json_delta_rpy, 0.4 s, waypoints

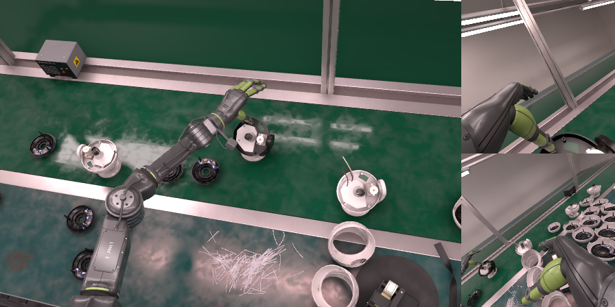R 522 -60 274, 7 90 -44, 99 -10 -4, 96, tips 15 -12 123, 21 106 124, 4 106 125, -13 107 122, -28 104 102. L 704 617 157, 71 7 -70, -65 -32 -69, 96, tips 15 12 123, 21 -106 124, 4 -106 125, -13 -107 122, -28 -104 102. Camera 368 -112 1266, 14 49 -86, 84 -52 -16

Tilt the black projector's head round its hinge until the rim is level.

{"right": {"position": {"x": -0.6, "y": -0.4, "z": 0.4}, "rotation": {"roll": 0.1, "pitch": -0.1, "yaw": 0.0}}, "left": {"position": {"x": -0.5, "y": 1.0, "z": -17.8}, "rotation": {"roll": 0.0, "pitch": 0.1, "yaw": 0.1}, "thumb": {"thumb_x": -0.2, "thumb_y": -0.5, "thumb_z": 0.1}}}
